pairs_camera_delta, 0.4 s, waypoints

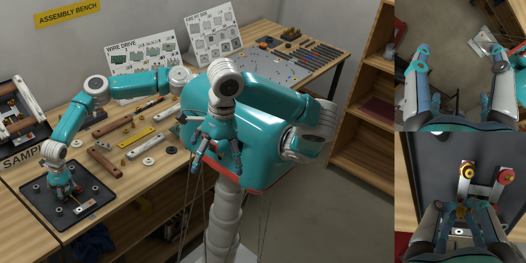R -510 234 1584, -7 78 62, 98 -6 18, 13, tips 0 -12 123, 14 0 123, 0 15 122, -13 0 122. L 44 57 1009, -7 79 61, -72 -46 52, 126, tips 0 73 123, 73 0 123, 0 -73 123, -73 0 123. Base. Camera 1240, 6 -79 -62

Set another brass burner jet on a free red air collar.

R: position x=+0 y=+0 z=+2 rotation rx=-3.1 ry=+40.2 rz=+31.5 grip=-13 thumb thumb_x=+1 thumb_y=+21 thumb_z=-14 index index_x=-30 index_y=+0 index_z=-22 middle middle_x=+2 middle_y=-30 middle_z=-22 ring ring_x=+28 ring_y=+0 ring_z=-20 | L: position x=-1 y=+0 z=+0 | base forward=+0 left=+0 turn_left=+0.0
